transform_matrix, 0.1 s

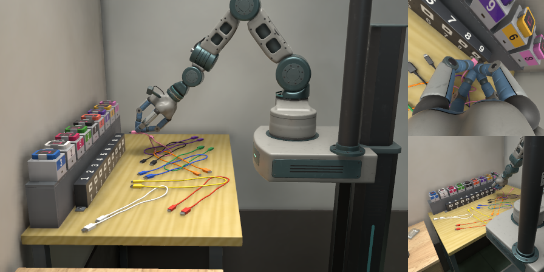R 560 -205 99, 73 0 -69, -2 -100 -2, 10, tips 0 -20 158, 7 0 156, 0 10 157, -8 0 157. Base. Camera 267 1257 479, 5 -96 -27, -100 -5 0
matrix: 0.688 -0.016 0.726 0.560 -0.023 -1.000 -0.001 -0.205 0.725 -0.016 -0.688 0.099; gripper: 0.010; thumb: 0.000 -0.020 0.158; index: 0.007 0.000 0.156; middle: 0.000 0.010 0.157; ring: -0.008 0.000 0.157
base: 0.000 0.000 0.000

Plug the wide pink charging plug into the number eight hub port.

matrix: 0.682 0.106 0.724 0.563 0.036 -0.993 0.112 -0.177 0.731 -0.051 -0.681 0.081; gripper: 0.000; thumb: 0.000 0.006 0.143; index: -0.024 0.000 0.132; middle: 0.000 -0.024 0.131; ring: 0.024 0.000 0.132
